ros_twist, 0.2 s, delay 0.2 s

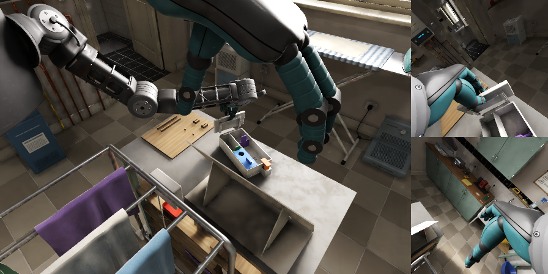R 658 -44 663, 0 0 -100, 100 0 0, 96, tips 15 -12 123, 21 106 124, 4 106 125, -13 107 122. L 463 600 139, -4 4 -100, 77 -64 -5, 4, tips 15 -37 124, 25 -56 125, 8 -57 125, -10 -43 56. Base. Camera 697 -222 806, -29 67 -68, 93 37 -3

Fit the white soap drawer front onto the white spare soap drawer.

right_twist: {linear: {x: 0.000, y: 0.000, z: 0.000}, angular: {x: 0.00, y: 0.00, z: 0.00}}
right_gripper: {position: 0.096}
right_thumb: {thumb_x: 0.000, thumb_y: 0.000, thumb_z: 0.000}
right_index: {index_x: 0.000, index_y: 0.000, index_z: 0.000}
right_middle: {middle_x: 0.000, middle_y: 0.000, middle_z: 0.000}
right_ring: {ring_x: 0.000, ring_y: 0.000, ring_z: 0.000}
left_twist: {linear: {x: 0.003, y: 0.001, z: -0.009}, angular: {x: 0.00, y: -0.02, z: 0.01}}
left_gripper: {position: 0.000}
left_thumb: {thumb_x: 0.005, thumb_y: -0.001, thumb_z: 0.001}
left_index: {index_x: 0.000, index_y: 0.000, index_z: 0.000}
left_middle: {middle_x: 0.000, middle_y: 0.000, middle_z: 0.000}
left_ring: {ring_x: 0.000, ring_y: 0.000, ring_z: 0.000}
cmd_vel: {linear: {x: 0.000, y: 0.000}, angular: {z: 0.00}}
